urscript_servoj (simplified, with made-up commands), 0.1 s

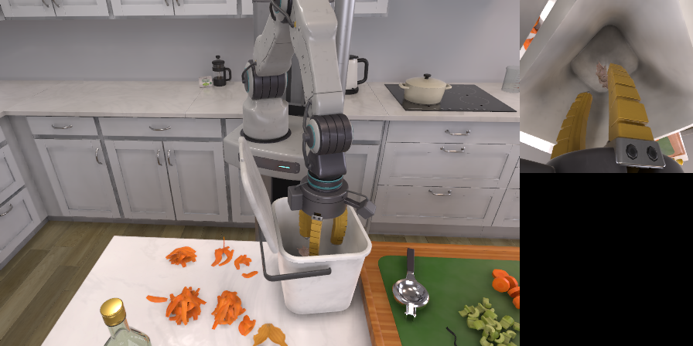R joints -37 44 103 34 125, 405 262 113, 0 0 -100, -100 -3 0, 51. Torso joints 536. Camera 945 373 599, -79 -35 -51, -40 92 -2
servoj([-0.6462, 0.7656, 1.7930, 0.5882, 2.1822])
rq_move(126)
set_torso([0.536])

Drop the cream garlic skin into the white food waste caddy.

servoj([-0.6459, 0.7180, 1.7824, 0.6467, 2.1818])
rq_move(90)
